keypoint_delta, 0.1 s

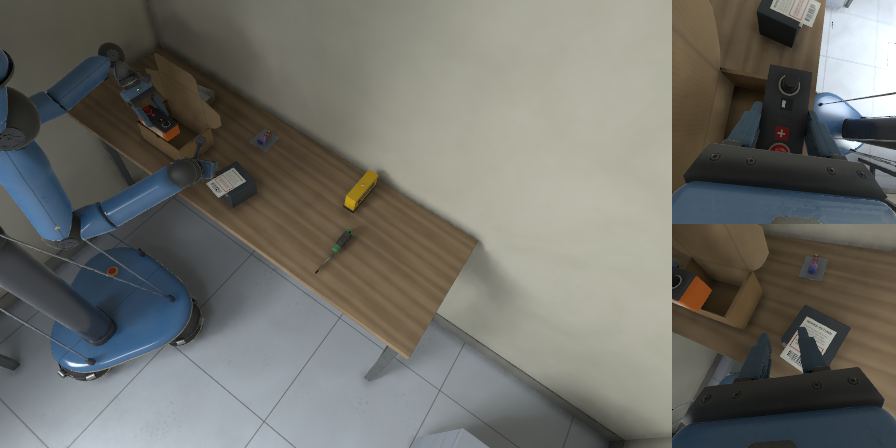R -312 1065 836, 7 70 71, 99 0 -10, 39. L -511 1064 1020, 46 82 -34, -58 0 -81, 59. Base. Camera 1251, 9 86 51, 100 -10 0

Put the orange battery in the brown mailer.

R499499500 L498498501507500507495500491
